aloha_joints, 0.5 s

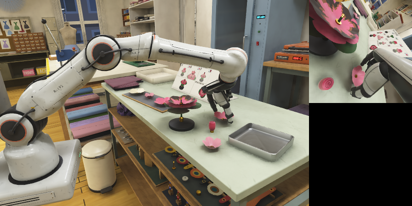R joints 6 49 55 20 83 -141, 814 63 34, 31 3 -95, -2 100 3, 65, tips 21 7 177, 21 126 178, 9 62 105, -14 58 92, -31 56 83. Torso joints 405. Base. Camera 364 -680 398, 19 92 -34, 97 -22 -6
[0.113, 0.853, 0.964, 0.345, 1.451, -2.459, 0.48, 0.021, 0.007, 0.177, 0.021, 0.126, 0.178, 0.009, 0.062, 0.105, -0.014, 0.058, 0.092, -0.031, 0.056, 0.083, 0.405, 0.000, 0.000, 0.000]

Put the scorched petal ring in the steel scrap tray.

[0.117, 0.720, 0.994, 0.284, 1.562, -2.454, 0.54, 0.021, 0.002, 0.177, 0.021, 0.131, 0.178, 0.009, 0.061, 0.105, -0.014, 0.057, 0.094, -0.030, 0.056, 0.084, 0.405, 0.000, 0.000, 0.000]
